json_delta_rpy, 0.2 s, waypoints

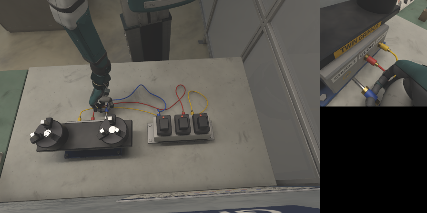R 366 -319 41, 38 30 -88, -7 -93 -35, 3, tips 20 33 107, 19 58 108, 6 45 62. Base. Camera 751 -184 844, -38 11 -92, 30 95 -1

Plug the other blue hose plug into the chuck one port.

{"arm": {"position": {"x": 2.6, "y": -1.6, "z": -0.6}, "rotation": {"roll": 1.7, "pitch": 2.7, "yaw": 3.1}, "grip": 0.00, "thumb": {"thumb_x": 2.0, "thumb_y": 9.6, "thumb_z": -3.4}, "index": {"index_x": 2.1, "index_y": -11.0, "index_z": -8.0}, "middle": {"middle_x": 0.2, "middle_y": 0.0, "middle_z": 0.3}}, "base": {"forward": 0.1, "left": 0.0, "turn_left": 0.0}}
